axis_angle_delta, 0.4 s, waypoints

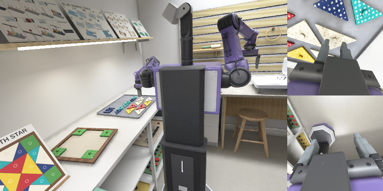R 474 -346 323, 0 0 -100, 0 -100 0, 94. L 541 556 60, 0 0 -100, 98 20 0, 32. Base. Camera -834 -142 564, 86 41 -32, 40 -91 -11

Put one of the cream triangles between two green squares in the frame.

right position: 0.0 0.0 0.0
left position: -0.1 0.0 -3.0
base: 0.0 0.0 0.0
